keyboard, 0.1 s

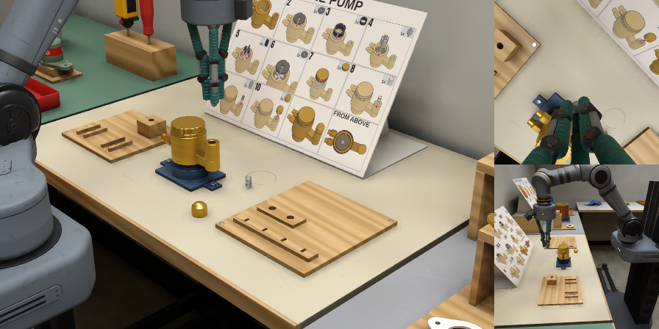R -64 510 1313, 1 100 1, 78 -1 63, 10. Camera 633, 0 44 90, 100 1 0

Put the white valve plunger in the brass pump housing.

> r8 s15 q3 x2
